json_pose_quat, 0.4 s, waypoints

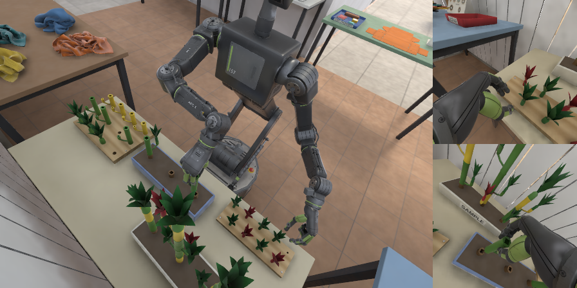R 519 144 198, 3 -1 -100, 100 5 3, 17, tips 15 29 125, 24 61 126, 7 62 125, -10 43 56, -22 42 51. L 375 531 46, 55 -32 -77, -51 -86 -1, 28, tips 15 -25 125, 24 -68 125, 6 -68 125, -10 -41 66, -21 -39 60. Base. Camera 801 367 872, -53 -31 -79, -64 76 13
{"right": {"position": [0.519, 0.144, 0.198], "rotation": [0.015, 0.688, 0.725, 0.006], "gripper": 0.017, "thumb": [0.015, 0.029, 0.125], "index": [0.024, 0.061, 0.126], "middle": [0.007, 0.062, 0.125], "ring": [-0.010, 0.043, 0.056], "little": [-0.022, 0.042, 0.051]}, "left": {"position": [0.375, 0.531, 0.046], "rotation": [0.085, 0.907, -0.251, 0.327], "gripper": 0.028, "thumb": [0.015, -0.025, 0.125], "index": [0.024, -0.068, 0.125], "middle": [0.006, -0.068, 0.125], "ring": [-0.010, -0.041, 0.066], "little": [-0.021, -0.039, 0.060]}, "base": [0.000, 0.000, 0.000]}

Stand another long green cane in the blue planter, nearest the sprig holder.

{"right": {"position": [0.519, 0.145, 0.198], "gripper": 0.002, "thumb": [0.016, 0.038, 0.123], "index": [0.023, 0.054, 0.124], "middle": [0.006, 0.060, 0.124], "little": [-0.021, 0.041, 0.052]}, "left": {"position": [0.385, 0.519, 0.032], "rotation": [0.084, 0.907, -0.251, 0.327], "gripper": 0.029}}
